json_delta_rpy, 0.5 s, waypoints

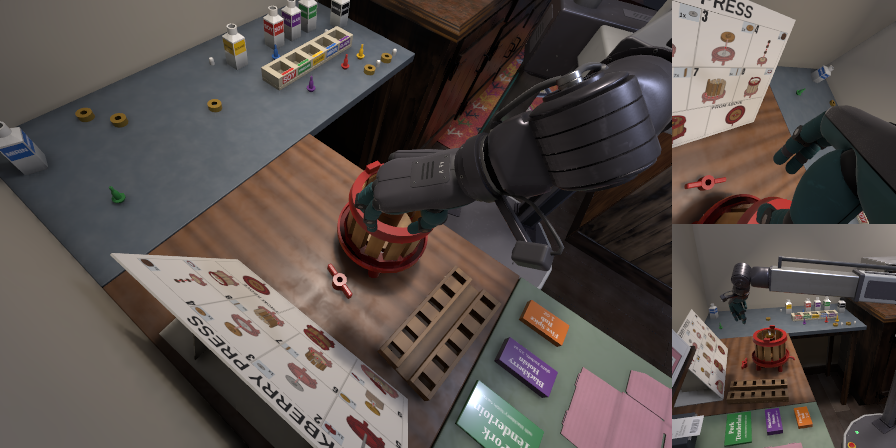R 696 -476 282, -19 2 -98, 16 -99 -5, 39, tips 15 21 122, 23 75 123, 6 75 123, -9 31 79, -18 32 70. Base. Camera 951 -508 641, -53 -9 -85, -33 94 10

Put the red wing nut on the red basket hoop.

{"arm": {"position": {"x": -6.8, "y": -44.8, "z": -92.8}, "rotation": {"roll": 3.2, "pitch": 3.8, "yaw": 12.9}, "thumb": {"thumb_x": 0.1, "thumb_y": -0.3, "thumb_z": 0.0}, "index": {"index_x": 0.0, "index_y": 0.1, "index_z": 0.0}, "ring": {"ring_x": 0.0, "ring_y": -0.3, "ring_z": -1.0}, "little": {"little_x": 0.3, "little_y": 0.4, "little_z": 1.0}}, "base": {"forward": 0.0, "left": 0.1, "turn_left": 0.0}}
